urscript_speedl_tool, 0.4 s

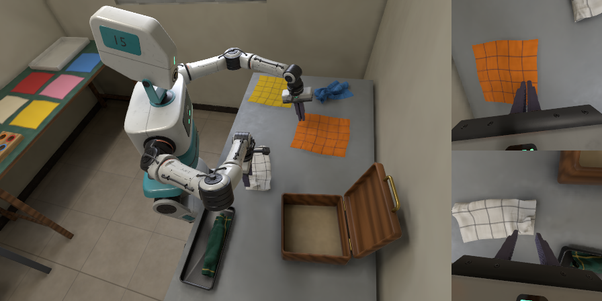R -47 996 631, 0 100 0, -23 0 -97, 48. L 233 965 936, 21 98 -6, -94 21 26, 4. Base. Camera 1052, -11 77 62, 99 15 0

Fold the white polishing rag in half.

speedl(in_tool([0.025, -0.091, -0.097, 0.01, 0.01, -0.25]), a=5) # right
rq_move(151) # right
speedl(in_tool([0.000, 0.000, 0.000, 0.00, 0.00, 0.00]), a=5) # left
rq_move(241) # left
set_base([0.000, 0.000, 0.000])
